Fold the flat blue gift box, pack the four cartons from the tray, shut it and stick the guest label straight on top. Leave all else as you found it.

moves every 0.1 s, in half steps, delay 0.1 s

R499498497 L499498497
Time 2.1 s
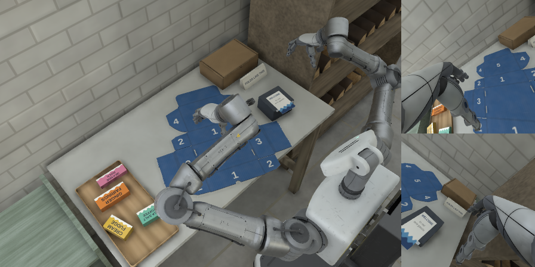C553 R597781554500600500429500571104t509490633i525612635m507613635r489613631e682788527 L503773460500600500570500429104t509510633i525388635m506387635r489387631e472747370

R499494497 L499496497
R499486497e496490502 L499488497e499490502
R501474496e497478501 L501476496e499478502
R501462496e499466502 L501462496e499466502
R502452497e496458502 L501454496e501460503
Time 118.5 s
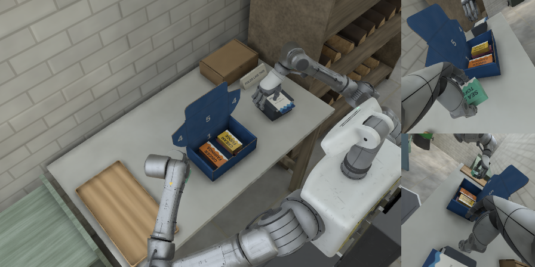C553 R561804514501600500416501446059t512513634i524589635m506589635r488590631e654792507 L471814440500600500460500409050t513484634i525417635m507417635r489417631e462785334

L554494554500538500500
L560494559501538501500
L570494566501538499500
L579496571501536499500
L586500572500530500500
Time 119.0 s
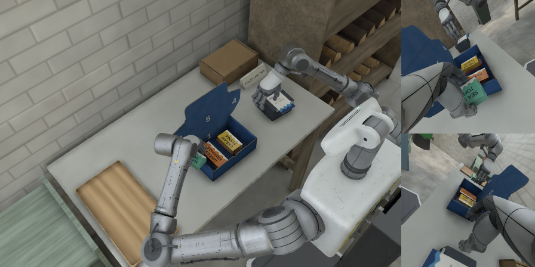C553 R561804514501600500416501446059t512513634i524589635m506589635r488590631e654792508 L487813456500600500431500427050t513484634i525417635m507417635r489417631e461786356

L584504568501524501500
L568516553
L550532537501504499500
L528552520501500499500i499506500r501502499
L510564507
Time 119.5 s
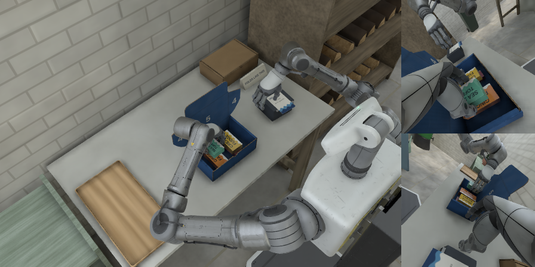C553 R561804514500600500416500446059t512513634i524589635m506589635r488590631e654792508 L503820469500600499423500436050t513484634i525417635m507417635r489417631e467790372

L501554499
L501536496
L500514497
L500504497t501491499i499505499m500503499r500501500
Lt500497500i500502500m500501500
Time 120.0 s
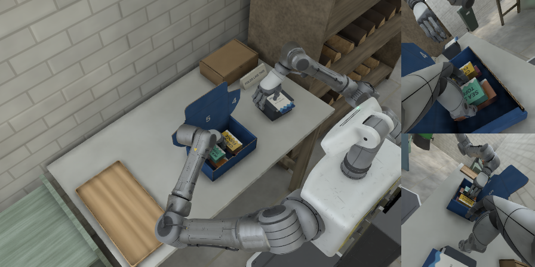C553 R561804514500600500416500446059t512513634i524589635m506589635r488590631e654792507 L503829469500600500424500435050t513484634i525417636m507417635r489417631e469794371

Lt500501500i500499500m500499500r500499500
hold
Li500499500m500499500r500499500
Lt500501500i500499500m500499500r500498500
Lt500503500i500497500m500497500r500497500
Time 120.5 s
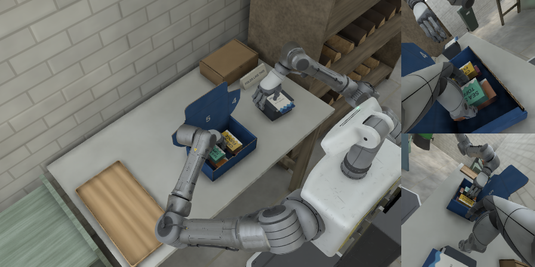C553 R561804514500600500416500446059t512513634i524589635m506589635r488590631e654792507 L503829469500600500424500435054t513486634i525415636m507415635r489415631e469794370

Lt499506500i500493500m500494500r500494500
Lt499504500
Lt500501500i500497500r500496500
hold
hold
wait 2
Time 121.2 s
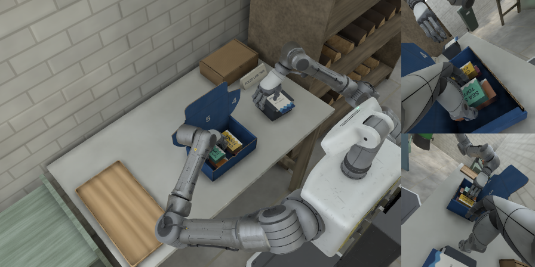C553 R561804514500600500416500446059t512513634i524589635m506589635r488590631e654792507 L503829469500600500424500435064t512490634i525409636m507409635r489409631e469794370

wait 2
R500494497 L500496497
R500482497e497486500 L500484497e503488503
R500466497e497468500 L500466497e503470503
R500450497e496454502 L500450497e502456504
R501442496e496450504 L501442496e497450506
R501446499e495454503 L500448497e499452504
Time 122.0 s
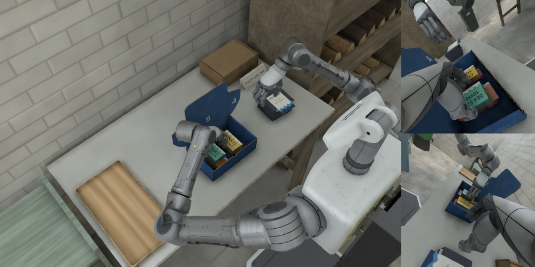C553 R561795514500600500416500446059t512513634i524589635m506589635r488590631e654784508 L503819469500600500424500435064t512490634i525409636m507409635r489409631e469787371

R501452499e496456502 L500454497e500454506
R500456497e497458500 L501456499e502456504
R500456497e497456500 L501454499e502456504
R501454499e497456500 L500454497e502456504
R501460499e497460497 L500462497e503458503
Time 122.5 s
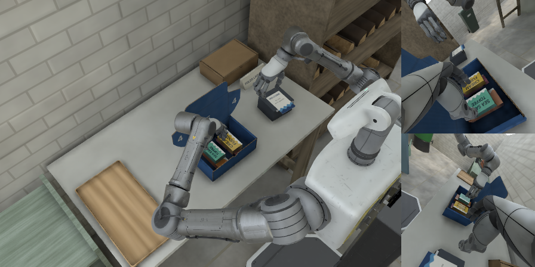C553 R561783514500600500416500446059t512513634i524589635m506589635r488590631e654772508 L503808469500600500424500435064t512490634i525409636m507409635r489409631e469775371

R500474497e498470496 L500474497e504468501
hold
hold
hold
hold
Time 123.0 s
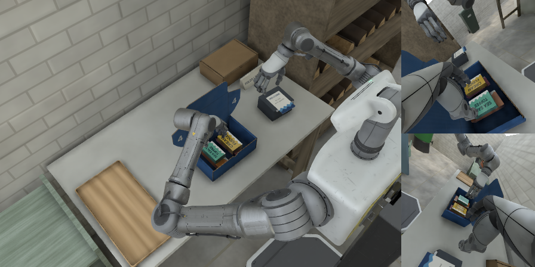C553 R561780514500600500416500446059t512513634i524589635m506589635r488590631e654768507 L503805469500600500424500435064t512490634i525409636m507409635r489409631e469771370

hold
R482494487503474505500t500503500i500497500m500497500r501497500 L484458485506522503500t501497500i500502500m500503500r499503500
R463492478506448511500t501510500i500495500 L466418475512544505500t501495500i500504500m500505500r499505500
R451492477508438512500t500501500i500499500m500499500r500499500 L452402473514554505500t501495500
R447494482506440514500t500506500i500496500m500498500r500499500 L449412476513552504500m500501500
